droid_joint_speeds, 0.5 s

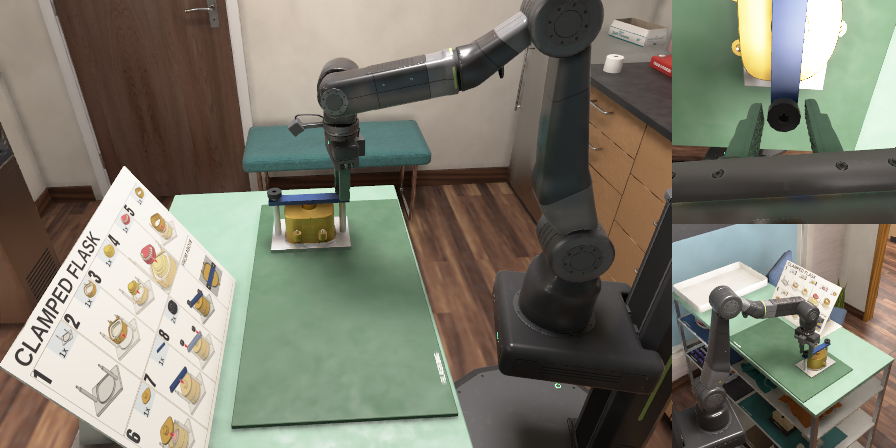R joints -5 23 80 0 78 163, 523 -22 124, 0 0 -100, 37 -93 0, 38. Torso joints 329. Base. Camera 352 864 652, 17 -81 -56, -98 -19 -2

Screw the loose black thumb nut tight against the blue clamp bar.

[0.00, 0.00, 0.00, 0.00, 0.00, -1.08, 0.66, 0.000, 0.000, 0.000, 0.000]
